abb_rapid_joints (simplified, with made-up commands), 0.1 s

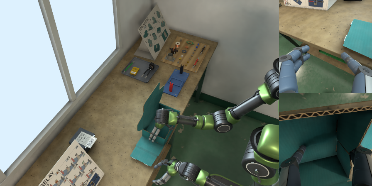R joints -28 27 75 -32 -107 -66, 603 6 833, 18 18 -97, 0 98 18, 108, tips 0 -63 149, 12 63 150, -12 62 150. L joints -1 -24 119 19 -43 85, 481 250 823, 66 43 -61, 42 -89 -17, 82, tips 0 50 145, 12 -50 147, -12 -48 146. Torso joints 598. Base. Camera 249 865 2243, 32 -58 -75, -88 -48 0
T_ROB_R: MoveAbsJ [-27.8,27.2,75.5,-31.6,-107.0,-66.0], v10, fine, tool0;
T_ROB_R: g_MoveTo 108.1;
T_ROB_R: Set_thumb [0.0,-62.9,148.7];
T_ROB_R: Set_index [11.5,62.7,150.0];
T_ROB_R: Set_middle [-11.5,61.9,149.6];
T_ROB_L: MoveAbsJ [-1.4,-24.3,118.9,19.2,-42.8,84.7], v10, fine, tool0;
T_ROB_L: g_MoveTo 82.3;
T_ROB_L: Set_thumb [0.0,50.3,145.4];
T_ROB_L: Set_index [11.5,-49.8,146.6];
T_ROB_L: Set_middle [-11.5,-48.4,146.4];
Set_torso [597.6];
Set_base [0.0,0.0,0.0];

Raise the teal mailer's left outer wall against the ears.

T_ROB_R: MoveAbsJ [-25.7,25.6,76.4,-27.5,-104.6,-66.7], v200, fine, tool0;
T_ROB_R: g_MoveTo 97.8;
T_ROB_R: Set_thumb [0.0,-55.4,149.7];
T_ROB_R: Set_index [11.5,58.3,149.9];
T_ROB_R: Set_middle [-11.5,57.5,149.6];
T_ROB_L: MoveAbsJ [-1.2,-23.4,118.0,19.3,-43.0,84.7], v40, fine, tool0;
T_ROB_L: g_MoveTo 73.8;
T_ROB_L: Set_thumb [0.0,45.4,145.4];
T_ROB_L: Set_index [11.5,-46.3,146.6];
T_ROB_L: Set_middle [-11.5,-44.7,146.4];
Set_torso [596.6];
